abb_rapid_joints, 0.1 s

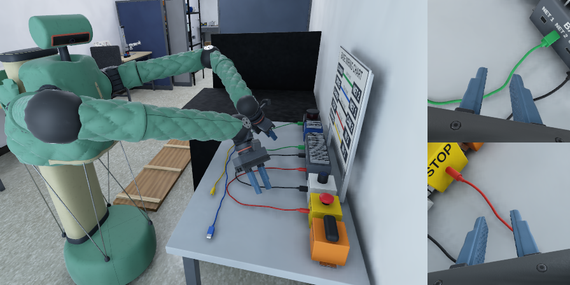R joints 109 36 -120 94 -115 77 105, 936 -269 78, 46 -41 -79, -67 -75 0, 30. L joints 102 25 -109 90 -117 87 110, 938 112 79, 46 42 -78, 67 -74 1, 30. Torso joints 528. Base. Camera 979 -941 586, -25 85 -46, 96 26 -4
T_ROB_R: MoveAbsJ [108.7,36.1,-119.8,94.5,-115.4,77.3,105.3], vmax, fine, tool0;
T_ROB_R: g_MoveTo 29.9;
T_ROB_L: MoveAbsJ [101.5,24.8,-109.4,89.8,-117.0,87.0,110.4], vmax, fine, tool0;
T_ROB_L: g_MoveTo 29.9;
Set_torso [528.1];
Set_base [0.0,0.0,0.0];

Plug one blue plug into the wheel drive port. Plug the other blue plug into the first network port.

T_ROB_R: MoveAbsJ [108.9,36.8,-119.9,95.6,-113.8,82.7,112.5], vmax, fine, tool0;
T_ROB_L: MoveAbsJ [101.4,25.2,-108.9,90.7,-114.6,92.6,117.6], vmax, fine, tool0;
